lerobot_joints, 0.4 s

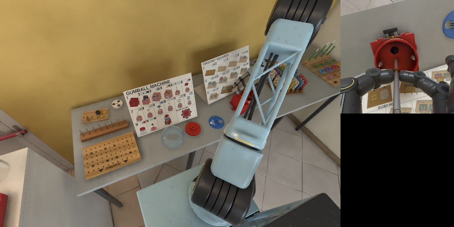R joints 49 46 -3 86 2 51 -128, 523 -591 178, -4 2 -100, 26 96 1, 5, tips 0 -17 158, 30 101 174, 0 12 159, -30 100 174. Torso joints 628. Base. Camera 9 174 921, 56 -23 -80, -38 -93 0
{"j1.pos": 49.5, "j2.pos": 46.5, "j3.pos": -3.1, "j4.pos": 85.5, "j5.pos": 1.6, "j6.pos": 50.6, "j7.pos": -127.5, "grip.pos": 3, "thumb_x.pos": 0.0, "thumb_y.pos": -16.6, "thumb_z.pos": 157.6, "index_x.pos": 30.3, "index_y.pos": 100.7, "index_z.pos": 173.7, "middle_x.pos": 0.0, "middle_y.pos": 11.9, "middle_z.pos": 159.5, "ring_x.pos": -30.3, "ring_y.pos": 100.0, "ring_z.pos": 174.0, "t1.pos": 627.7, "forward.pos": 0.0, "left.pos": 0.0, "turn_left.pos": 0.0}

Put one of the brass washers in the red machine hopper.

{"j1.pos": 49.6, "j2.pos": 46.7, "j3.pos": -3.0, "j4.pos": 85.6, "j5.pos": 1.6, "j6.pos": 50.1, "j7.pos": -127.6, "grip.pos": 0, "thumb_x.pos": 0.0, "thumb_y.pos": -15.1, "thumb_z.pos": 156.3, "index_x.pos": 30.3, "index_y.pos": 100.8, "index_z.pos": 173.7, "middle_x.pos": 0.0, "middle_y.pos": 8.5, "middle_z.pos": 157.9, "ring_x.pos": -30.3, "ring_y.pos": 99.6, "ring_z.pos": 174.2, "t1.pos": 627.6, "forward.pos": 0.0, "left.pos": 0.0, "turn_left.pos": 0.0}
